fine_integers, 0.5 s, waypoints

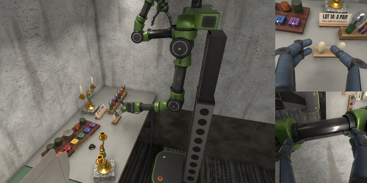R 269 -209 1615, 0 0 -100, 100 0 0, 126, tips 0 -75 146, 12 74 147, -12 74 147. L 568 85 933, 78 -10 -62, -12 -99 0, 41, tips 0 30 145, 12 -28 146, -12 -28 147. Base. Camera 48 1271 1854, 24 -84 -49, -96 -27 -1
26912,-20853,161469,-22206,-22206,25,12610,0,-7484,14559,1152,7362,14674,-1151,7362,14674,56845,8521,93284,27721,-1741,13502,4081,0,2970,14499,1151,-2834,14650,-1152,-2807,14661,0,0,0

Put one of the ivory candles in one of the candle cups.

26906,-20854,161471,-22210,-22210,30,12610,0,-7483,14560,1152,7360,14675,-1152,7360,14675,57594,7943,89055,27606,-2095,13426,4053,0,2947,14495,1151,-2790,14649,-1151,-2777,14660,-3,-5,3
